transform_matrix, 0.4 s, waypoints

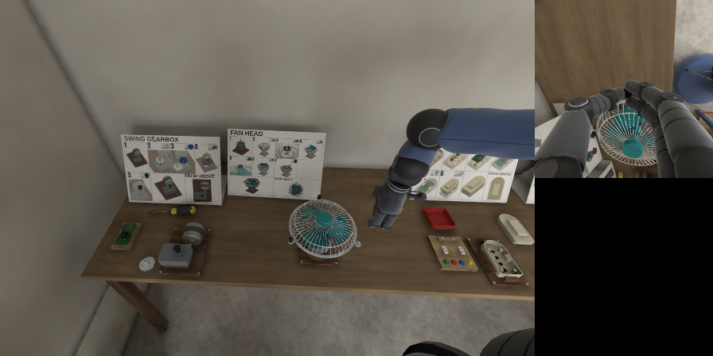R 534 -481 219, 15 -7 -99, -87 46 -16, 0, tips 0 -10 177, 15 11 178, -15 14 179. Base. Camera 134 -29 889, 69 -16 -71, -23 -97 -1
matrix: -0.469 -0.871 0.145 0.534 -0.883 0.464 -0.068 -0.481 -0.008 -0.160 -0.987 0.219; gripper: 0.000; thumb: 0.000 -0.010 0.177; index: 0.015 0.011 0.178; middle: -0.015 0.014 0.179
base: 0.000 0.000 0.000

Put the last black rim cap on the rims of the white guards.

matrix: -0.287 -0.958 -0.009 0.506 -0.958 0.287 0.007 -0.406 -0.004 0.011 -1.000 0.214; thumb: 0.000 -0.006 0.175; index: 0.015 0.009 0.178; middle: -0.015 0.011 0.177
